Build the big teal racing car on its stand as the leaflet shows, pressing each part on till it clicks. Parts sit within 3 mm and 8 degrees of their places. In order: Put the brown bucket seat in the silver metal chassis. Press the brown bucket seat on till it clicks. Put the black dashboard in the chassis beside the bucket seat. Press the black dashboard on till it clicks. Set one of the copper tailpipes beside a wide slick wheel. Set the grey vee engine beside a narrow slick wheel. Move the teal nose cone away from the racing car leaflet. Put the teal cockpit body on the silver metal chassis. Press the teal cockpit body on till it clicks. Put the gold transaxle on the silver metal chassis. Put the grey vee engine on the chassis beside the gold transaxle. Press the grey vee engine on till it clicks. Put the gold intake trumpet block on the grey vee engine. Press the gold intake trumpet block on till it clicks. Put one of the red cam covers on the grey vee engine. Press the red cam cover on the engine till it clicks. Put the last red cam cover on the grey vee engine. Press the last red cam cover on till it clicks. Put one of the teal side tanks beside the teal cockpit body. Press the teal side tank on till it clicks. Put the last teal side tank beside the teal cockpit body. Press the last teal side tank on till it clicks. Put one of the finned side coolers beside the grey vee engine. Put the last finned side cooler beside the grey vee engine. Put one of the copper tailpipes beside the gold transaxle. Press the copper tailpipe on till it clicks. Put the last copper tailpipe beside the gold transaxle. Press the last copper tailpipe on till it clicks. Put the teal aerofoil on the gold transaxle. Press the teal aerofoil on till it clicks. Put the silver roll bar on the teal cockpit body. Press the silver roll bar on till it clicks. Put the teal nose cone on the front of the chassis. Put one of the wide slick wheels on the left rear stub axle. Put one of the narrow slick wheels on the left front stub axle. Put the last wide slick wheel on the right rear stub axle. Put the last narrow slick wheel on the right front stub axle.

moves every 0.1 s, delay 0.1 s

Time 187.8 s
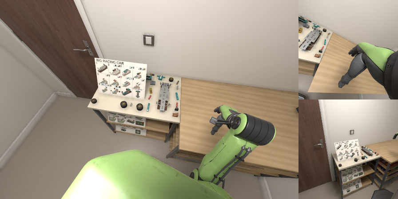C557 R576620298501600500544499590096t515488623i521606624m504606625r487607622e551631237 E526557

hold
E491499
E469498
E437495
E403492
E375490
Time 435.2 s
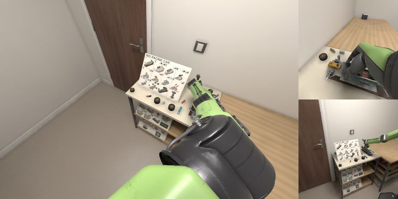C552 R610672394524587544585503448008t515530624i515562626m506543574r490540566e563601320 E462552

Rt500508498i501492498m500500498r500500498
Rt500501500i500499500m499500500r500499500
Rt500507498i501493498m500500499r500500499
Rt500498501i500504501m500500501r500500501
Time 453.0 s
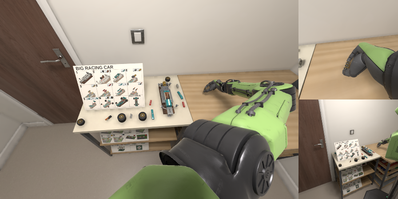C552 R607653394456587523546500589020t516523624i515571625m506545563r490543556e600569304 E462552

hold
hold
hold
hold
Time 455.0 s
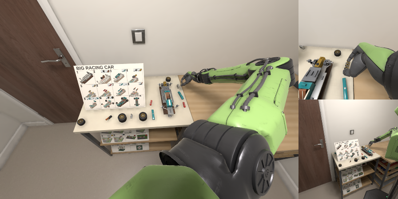C552 R556641399451587508512498599020t514523624i515571625m506545563r490543556e593554317 E462552

R453490488499490500500t501509498
R457492487499491499500t501510498
R464493487499492499500t501509498
R473495489500494500500
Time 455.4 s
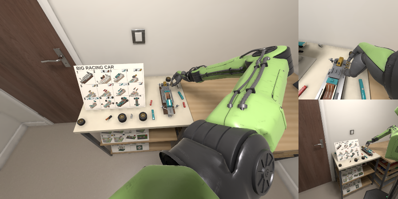C552 R538638394452588500499499600020t514523624i515571625m506545563r490543556e589548322 E462552

R481496491500496500500
R488498494500497500500i501491498
hold
hold
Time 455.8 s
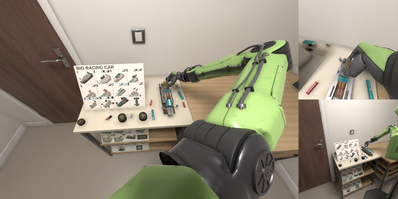C552 R532637391452588498495499600020t514523624i515571625m506545563r490543556e588547323 E462552

R500500500
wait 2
R498499500499500500500
R497498500
hold
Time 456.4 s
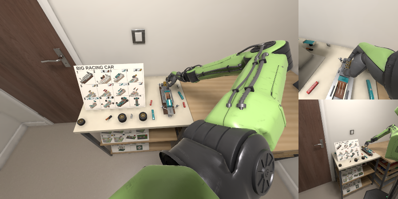C552 R532636391452588497495500600020t514523624i515571625m506545563r490543556e587546323 E462552

hold
hold
Rt502510498
R500500500
R500505500e499504501
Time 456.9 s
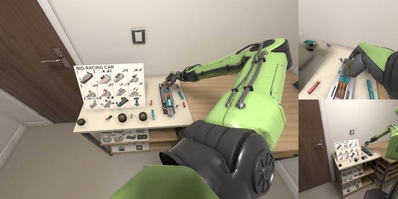C552 R532636391452587497495500600020t515523624i515571625m506545563r490543556e587546323 E462552

R500512500e499511501
R500516500e499516501
R499513501e499513500
R499506500
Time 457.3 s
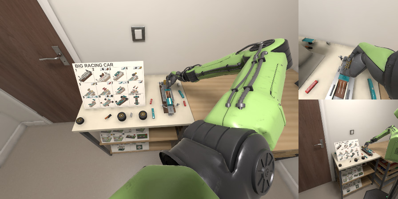C552 R532636391452588497495500600020t516523624i515571625m506545563r490543556e587546323 E462552

hold
R500499499
hold
hold
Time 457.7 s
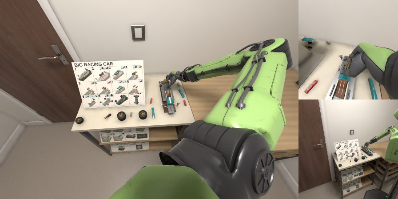C552 R532636391452588497495500600020t516523624i515571625m506545563r490543556e587546323 E462552

hold
R500503500
R500505500
R500505500
hold
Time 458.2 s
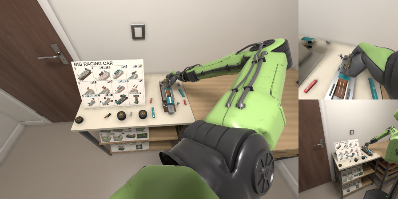C552 R532636391452587497495500600020t516523624i515570625m506545563r490543556e587546323 E462552

Rt500511498i501490499
Rt500513497i502489498
Rt499510498i501492499
Rt500512498i501490498
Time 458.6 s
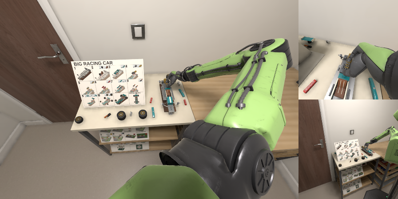C552 R532636392452588497495500600020t515523624i515570625m506545563r490543556e587546323 E462552

Rt500506499i500495499
Rt501500500i499500500
Rt500498500i500502500
Rt500497500i500503500
Ri500503500
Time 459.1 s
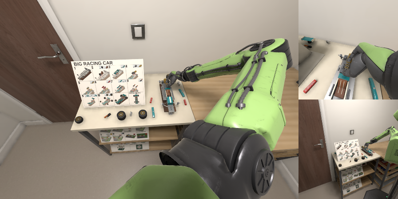C552 R532636392452588497495500600023t516521624i515571625m506545563r490543556e587546323 E462552

hold
hold
Rt500499500
hold
Rt500498500
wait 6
R499499499
R499495499e499494500
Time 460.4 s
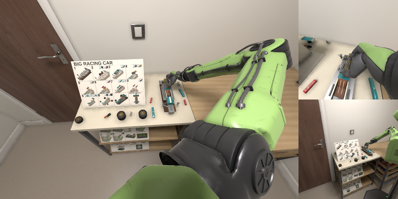C552 R532636391452588497495500600026t516519624i515574625m506545563r490543556e587546323 E462552

R500490500e499489500
R500488500t500501500m500499503r500499503e500487500
R500492499m500498507r500499505e500492500
Ri500501500m500498507r500499505
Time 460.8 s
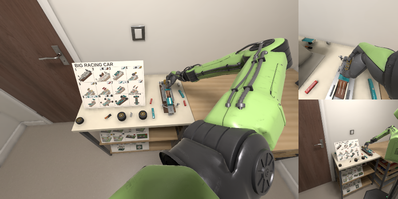C552 R531636391452588497495500600026t516518624i515574625m506545564r490543557e587546323 E462552

R500500500m500499507r500499505
Rt499500500m500500505r500499505
Rr500498504
Rt499502500i500497500r500499503
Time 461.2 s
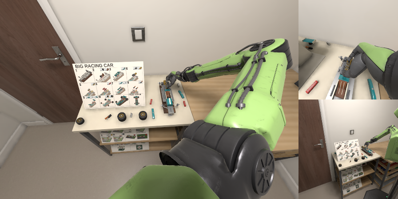C552 R532636391452588497495500600025t515519624i515575625m506543573r490541564e587546323 E462552

R500499500501497498500t500505500i500495500m500500501
R499499500503494496500i500495500
R499499500505491493500t500504500i500495500
R499499500506489491500t500504500i500495500
